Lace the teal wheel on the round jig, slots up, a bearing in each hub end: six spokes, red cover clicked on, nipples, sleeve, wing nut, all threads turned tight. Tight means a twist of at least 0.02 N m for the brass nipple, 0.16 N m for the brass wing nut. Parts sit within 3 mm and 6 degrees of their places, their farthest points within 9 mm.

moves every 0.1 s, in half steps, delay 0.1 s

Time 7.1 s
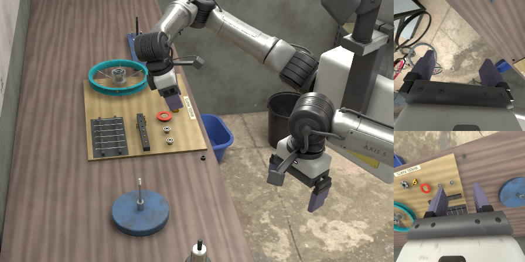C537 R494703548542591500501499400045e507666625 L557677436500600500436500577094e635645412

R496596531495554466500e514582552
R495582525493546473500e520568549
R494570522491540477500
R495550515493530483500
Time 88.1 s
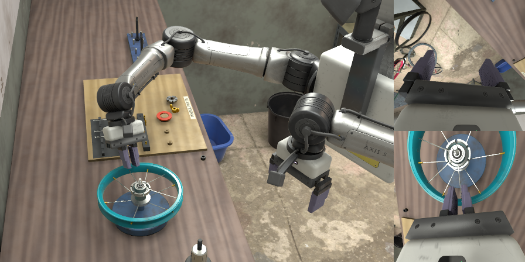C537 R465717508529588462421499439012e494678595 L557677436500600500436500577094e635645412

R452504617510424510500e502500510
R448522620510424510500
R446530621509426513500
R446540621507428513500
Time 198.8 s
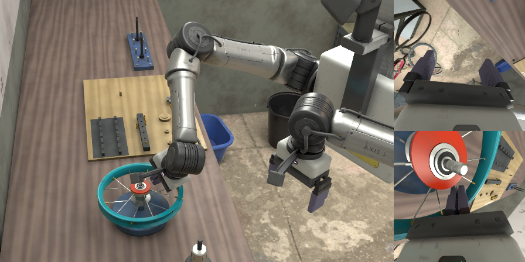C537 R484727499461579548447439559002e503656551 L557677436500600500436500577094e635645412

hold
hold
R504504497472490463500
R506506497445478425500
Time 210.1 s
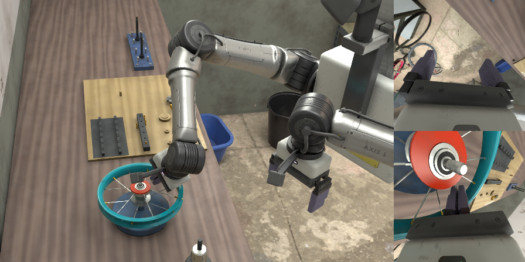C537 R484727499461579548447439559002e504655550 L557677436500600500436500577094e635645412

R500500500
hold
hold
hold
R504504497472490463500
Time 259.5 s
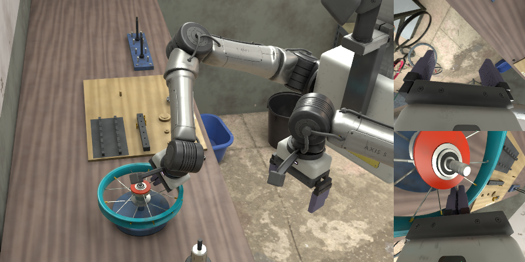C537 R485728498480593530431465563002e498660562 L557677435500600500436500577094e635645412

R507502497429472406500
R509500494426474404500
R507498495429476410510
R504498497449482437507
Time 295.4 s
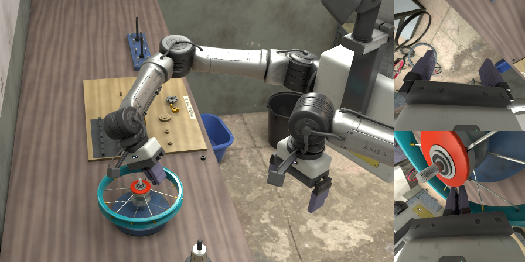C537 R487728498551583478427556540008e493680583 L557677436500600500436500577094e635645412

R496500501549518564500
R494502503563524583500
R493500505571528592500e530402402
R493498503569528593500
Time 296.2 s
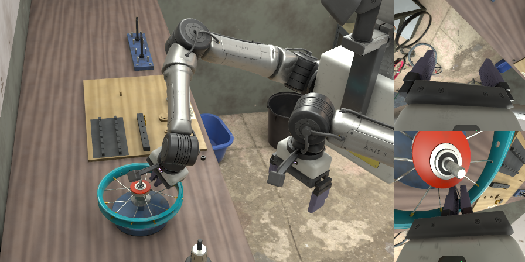C537 R484727499463581545445442560008e503656552 L558677436500600500436500577094e635645412

hold
hold
hold
hold
hold
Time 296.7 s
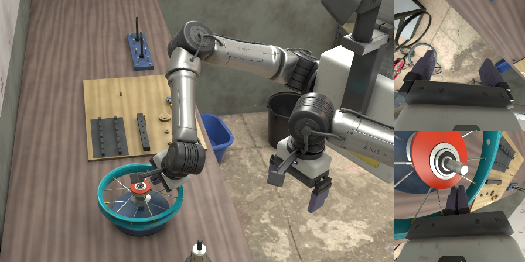C537 R484727499462579547447439559002e503656551 L557677436500600500436500577094e635645412

R502504498474488462500
R505506495447478427500
R506506497429474408500
R507502497427472406500
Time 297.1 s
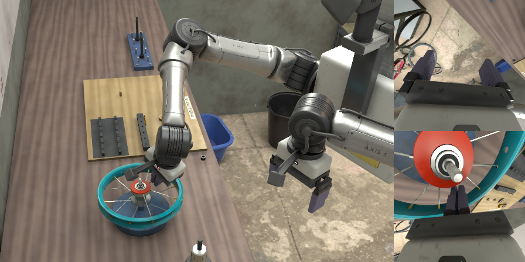C537 R485728498495598518424485563002e497662568 L557677436500600500436500577094e635645412

R509500494426472404500
R507498495429474410510e482596563
R504498497449482437507e490570533
R502498500474492468500
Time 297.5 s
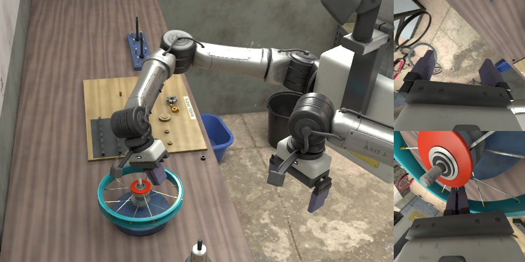C537 R486728497551583478426555540005e493680583 L557677436500600500436500577094e635644412

R500500500503502504500
R498502500525510532500
R496502501547518562500e510426466
R494502503563524582500
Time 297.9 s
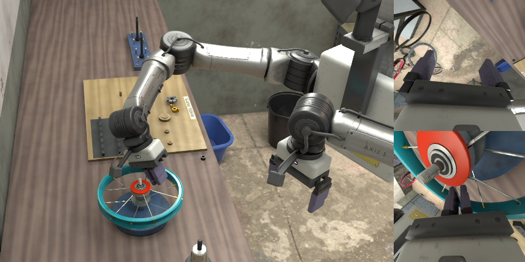C537 R486728498533594489421534551008e493674580 L557677436500600500436500577094e635644412

R493498503571528592500
R493496505571528594500e540412380
R493496505563524583500
R494494503550518568492
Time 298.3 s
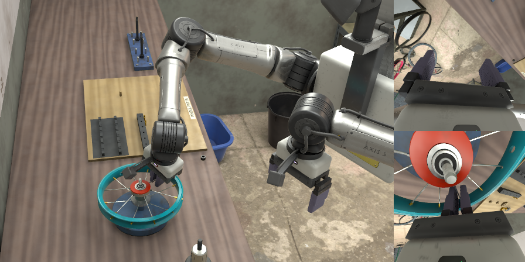C537 R485728499470587539438451562008e500657559 L558677435500600500436500577094e635645412

R496496503530512539500
hold
hold
R500502500500500500500
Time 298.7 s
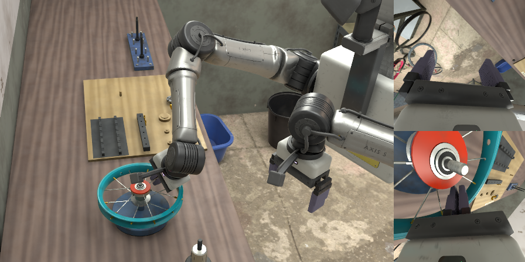C537 R484727499462579547447439559003e503655551 L557677436500600500436500577094e635645412

hold
R502502500497498494500
R502504500472488463500
R506506497447478429500
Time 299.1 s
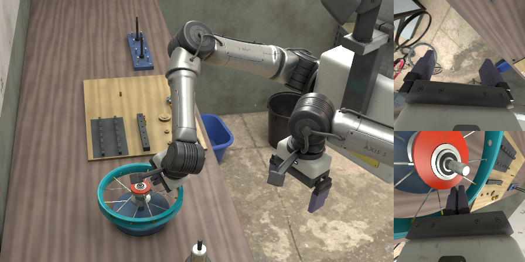C537 R485728498474590535435456562002e502656555 L558677435500600500436500577094e635645412

R506504497432474411500
R507502497427472406500
R509500494426472404500
R507498495429474410510e482596563
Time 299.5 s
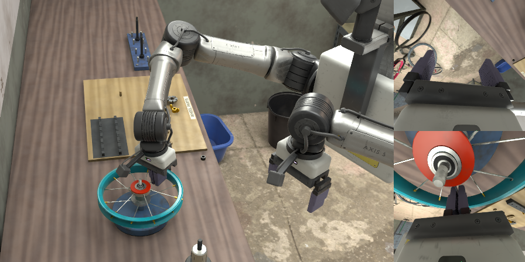C537 R486728497527596493420527553002e494672579 L557677436500600500436500577094e635645412

R504496497449482437507e493564536
R502498500474492468500
R500500500503502504500
R498502500525510532500
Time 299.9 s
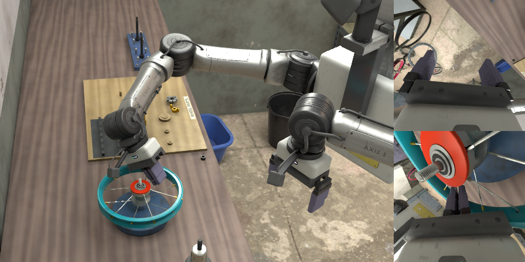C537 R486728497552582477427557539008e493680583 L557677436500600500436500577094e635645412

R496502501549518562500
R494504503565524581500
R493500503571526594500
R493496505569526595500
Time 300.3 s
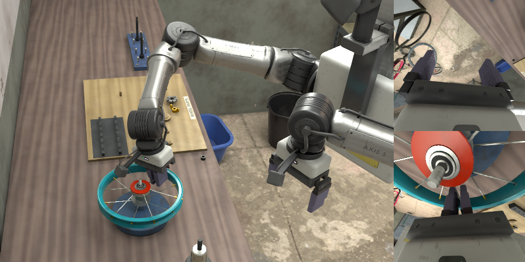C537 R485729498502599512421494562008e496664571 L557677436500600500436500577094e635645412

R493494505561524584500e543436377
R494494503552520567492
R496496503530512541500
hold
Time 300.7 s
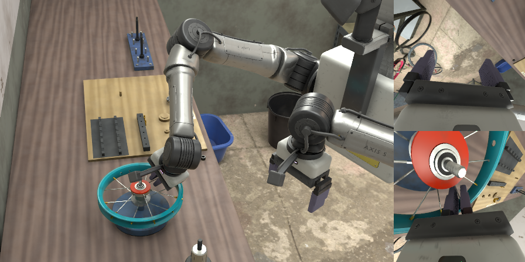C537 R484728499462580546446440559008e504655551 L558677435500600500436500577094e635645412

hold
R500500500502500500500
R502500498
hold
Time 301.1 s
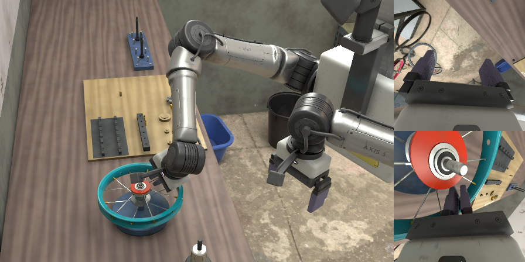C537 R484727499461579548447439559004e504655550 L557677435500600500436500577094e635645412

hold
R500502502495498493500
R502504500472490463500
R506506497447480429500
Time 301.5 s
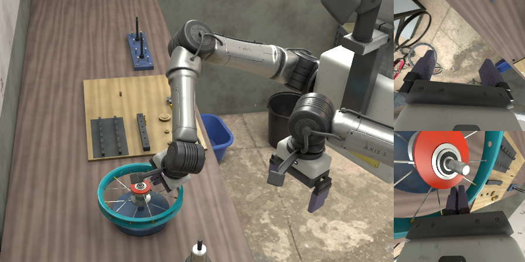C537 R485728498468586540440449561002e502656555 L558677435500600500436500577094e635645412

R506504497432474411500
R507502497427472406500
R509500494426472404500
R507498497431474409510
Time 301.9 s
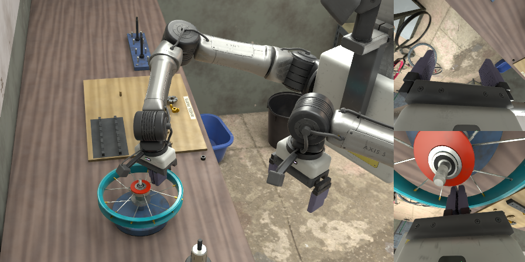C537 R486728497535593488421537549002e494671579 L557677436500600500436500577094e635645412

R504498499449482437507
R502500500473490467500
R502500500489496488500
hold
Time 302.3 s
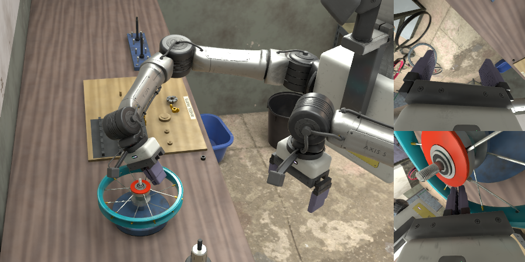C537 R487728497556579475429561536008e493682583 L557677436500600500436500577094e635645412

hold
hold
hold
hold
R498502500524508528500e504460489
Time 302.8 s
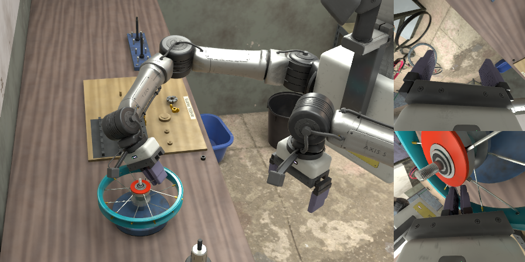C537 R487727497556579475429561536008e493682584 L557677436500600500436500577094e635645412

R496504503546518558500
R494502501561524582500
R493502503568526589500e525402418
R493498503568526589500e534410392
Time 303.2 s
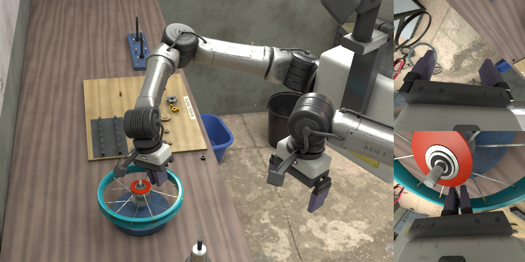C537 R486728498508599507420502560008e495665573 L557677436500600500436500577094e635645412

R493496505563524583500e540430382
R495496505552520569500
R496494503539514554492
R498498502522508530500
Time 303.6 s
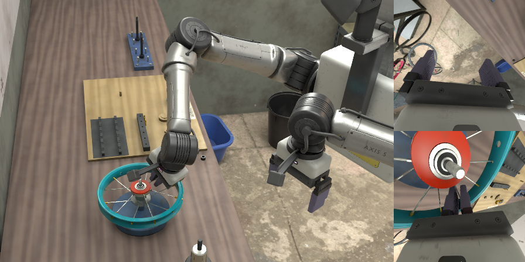C537 R484728499464583544443444560008e503655553 L558677436500600500436500577094e635644412

hold
R500500502
hold
hold
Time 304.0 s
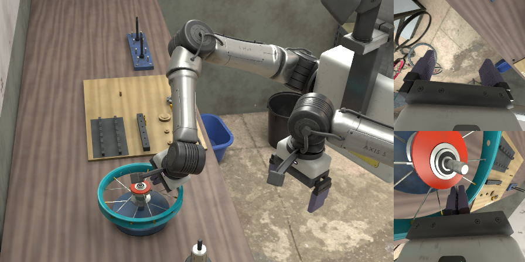C537 R484727499461579547447439559002e504655550 L557677436500600500436500577094e635644412

R500502500497498493500
R502504498474490462500
R506506497447480429500
R506504497432474411500
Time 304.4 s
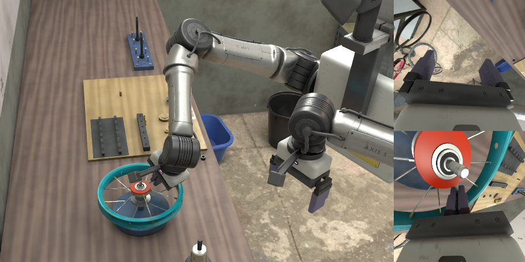C537 R485728498487596523427475563002e499658562 L557677435500600500436500577094e635644412

R507502497427472406500
R509500494426472404500
R507498497431474409510
R504498497451482436507e492568534
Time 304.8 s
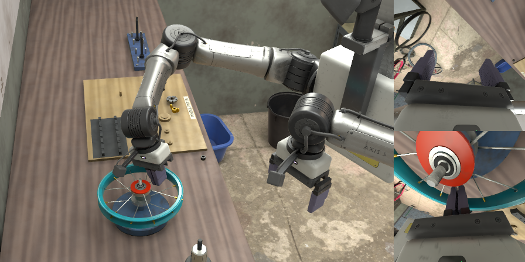C537 R486728497542589484423545545002e493676581 L557677436500600500436500577094e635644412

R502498500474492468500
R502500500503502504500
R498502500525510532500
R496504501547518562500
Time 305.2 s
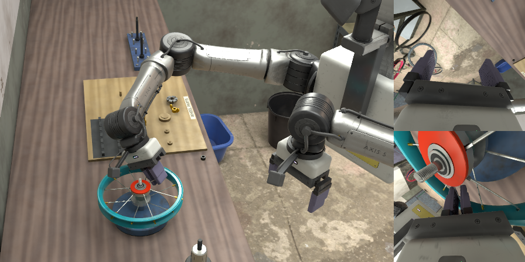C537 R486728497545587481424549544008e493677582 L557677436500600500436500577094e635645412

R493504503563524582500
R493500503571528592500e530398402
R493496505571528594500
R493494505563524583500e536454383
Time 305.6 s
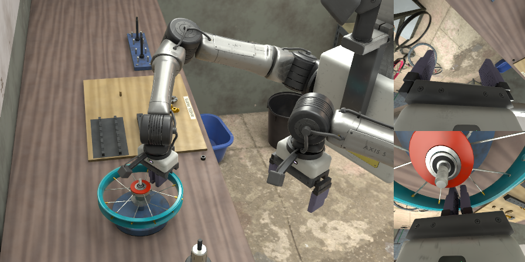C537 R485728499480593529431465563008e498659565 L557677436500600500436500577094e635644412

R496494503552518567492e530490401
R498498502530512541500
hold
R498500502
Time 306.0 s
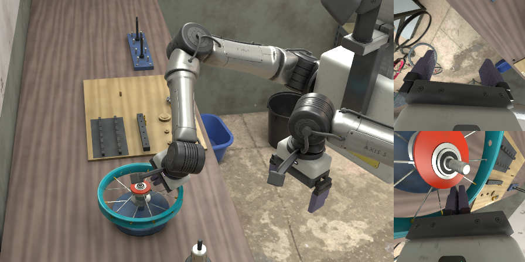C537 R484727499461579547447439559003e502657552 L558677435500600500436500577094e635645412

R500500500497498493500
R504504497474488462500
R506506497447480429500
R506506499432474411500
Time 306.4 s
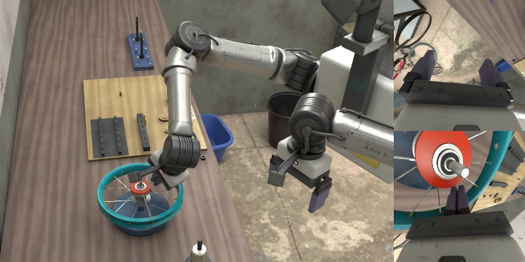C537 R485728498480593530431465563002e498660562 L558677435500600500436500577094e635645412

R506502497427472406500
R509500494426472404500
R507498497429474410510
R504498497449482437507e492568532
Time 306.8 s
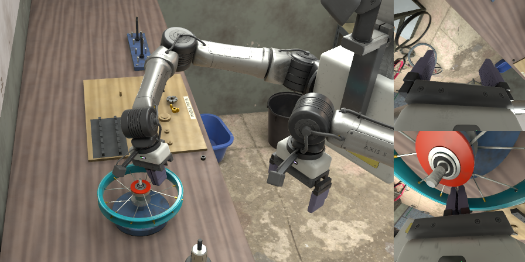C537 R486728497542589483423545546002e493678582 L557677436500600500436500577094e635645412

R502498500475492468500
R502500500505502507500
R498502500528510537500
R496502501549518566500
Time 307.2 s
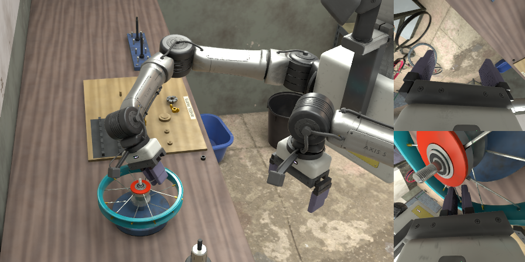C537 R487728497543588482423546545008e493678582 L557677436500600500436500577094e635645412

R493502503563526583500e517406431
R493500503571528592500
R493496505571526592500
R494496503558522578500
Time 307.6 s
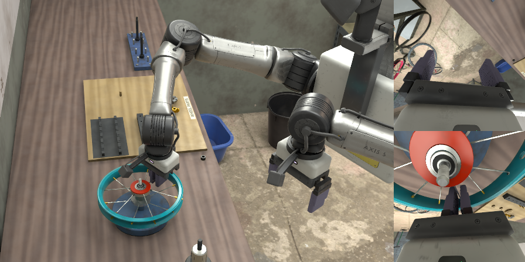C537 R485728498478593531432463563008e498661565 L557677436500600500436500577094e635645412

R496494503542516559492
R497498505527510533500
R498498502516506517500
hold
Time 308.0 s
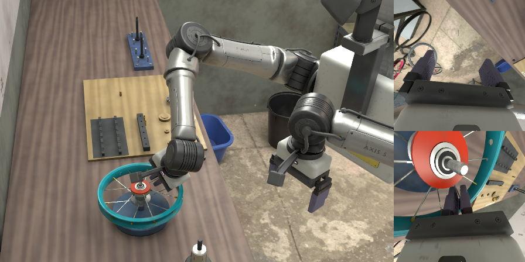C537 R484727499461579548447439559005e502657552 L557677436500600500436500577094e635645412

hold
hold
hold
hold
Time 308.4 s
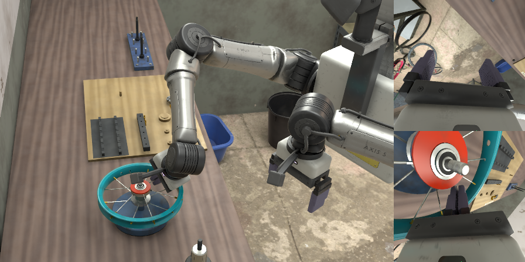C537 R484727499461579548447439559002e502657551 L557677436500600500436500577094e635645412

hold
R502504498472490463500
R506506497445478427500
R504504499429472408500e457556637
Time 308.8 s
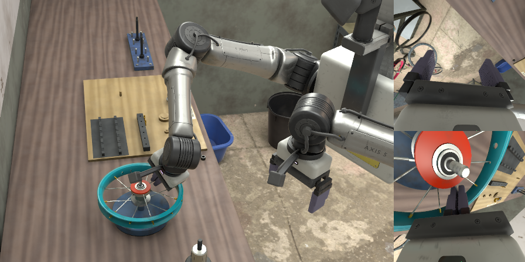C537 R485728498487596524427474563002e498661562 L557677436500600500436500577094e635645412

R507502497427472406500
R509500494426472404500
R507498495429474410510
R504498497449482437507
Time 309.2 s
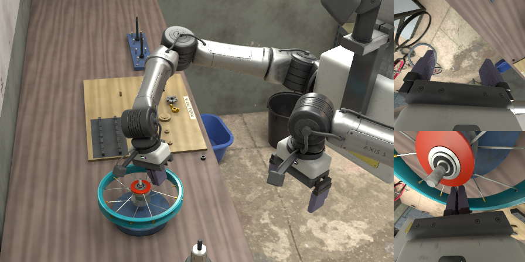C537 R486728497542589484423545545002e493678582 L557677436500600500436500577094e635645412

R502498500474492470500
R500500500503502506500
R498502500525510532500
R496502501548518560500e510422466
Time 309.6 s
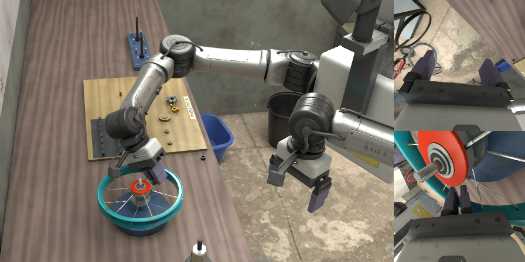C537 R486728497545587481424548544008e493679583 L557677436500600500436500577094e635645412

R494502503565524581500
R493498503571526592500
R493498505569528595500
R493496505561524584500
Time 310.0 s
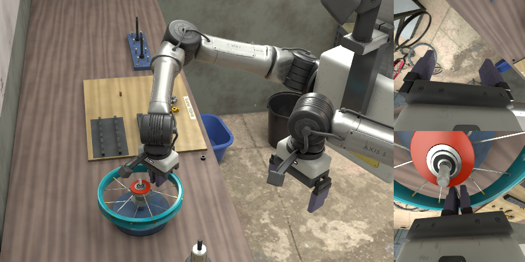C537 R485728498487596524427474564008e497661566 L557677436500600500436500577094e635645412

R494496503552520567492
R496496503530512541500
hold
R498500502502500502500
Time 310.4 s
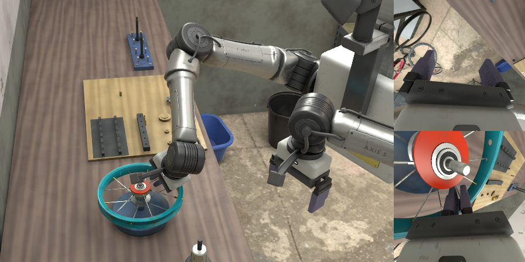C537 R484727499461579547447439559003e502657552 L558677435500600500436500577094e635645412

hold
R502500500
R502500500495498493500
R502504500472490463500
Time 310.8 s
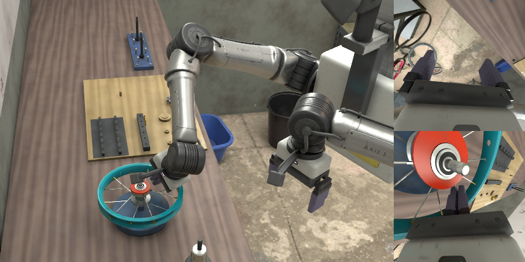C537 R485727499462580546446440559002e502657552 L558677435500600500436500577094e635645412

R504506497447480429500
R506506497434474411500e460556628
R507502497429472406500
R509500494426472404500
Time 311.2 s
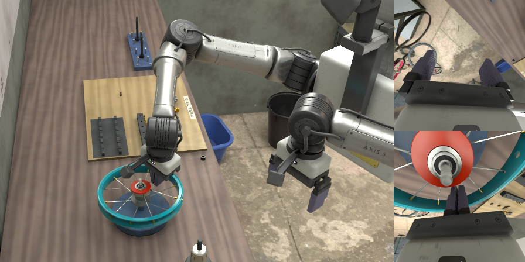C537 R486728498519598499419516557002e495667574 L557677436500600500436500577094e635645412

R507498497429474410510
R504498497449482437507
R502498500474492468500
R500500500503502504500
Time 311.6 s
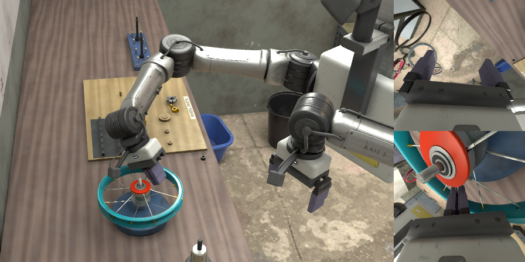C537 R487728497554581476428559537010e493682583 L557677436500600500436500577094e635645412

R498502500525510532500e504456489
R496502501549518562500
R494502503563524582500
R493500503571528592500
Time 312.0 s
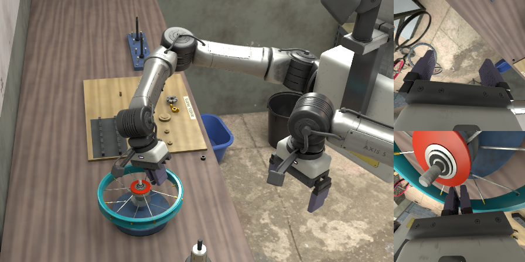C537 R486728498518598499419515557008e494669577 L557677436500600500436500577094e635645412

R493498505571528592500
R493496503563524583500e541438378
R494494503550518568492
R498496502530510541500
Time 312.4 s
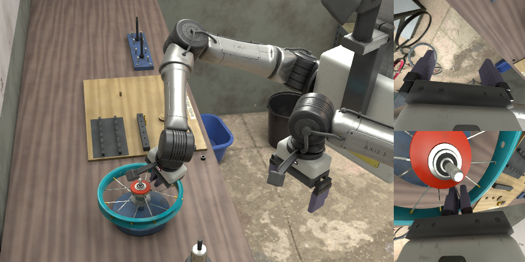C537 R484728499466584542442446561008e502657554 L558677435500600500436500577094e635645412

R500498502
hold
R500500500497498494500
R504504497472490463500
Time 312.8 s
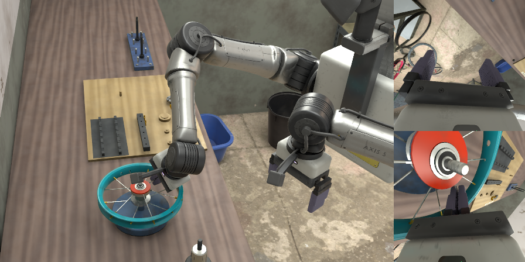C537 R484727499462580547446440559002e503656552 L557677436500600500436500577094e635645412

R506506497447480429500
R504504499431474409500
R506502497429472406500
R509500494426472404500
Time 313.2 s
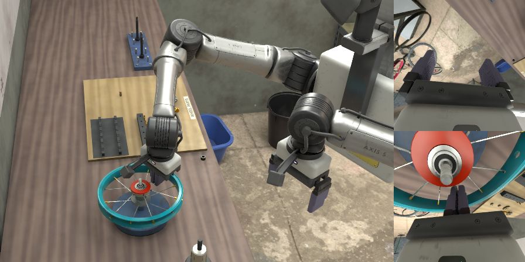C537 R486728498511599505420506559002e495667575 L557677436500600500436500577094e635645412

R509498494429474410510
R504498497449482437507
R502500498471492467500
R502500498489498486500
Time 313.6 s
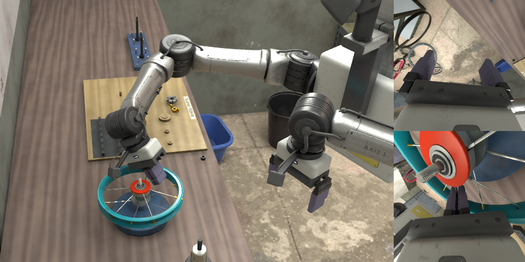C537 R487728497554581476428559537004e493682583 L557677436500600500436500577094e635645412

R500500500
Re499496496
hold
hold
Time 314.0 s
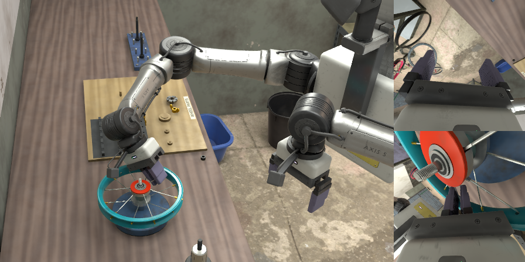C537 R487728497556579475430561536008e493682584 L557677436500600500436500577094e635645412

hold
R498502500522508530500
R496504503546516560500
R494500501563522582500e514406448
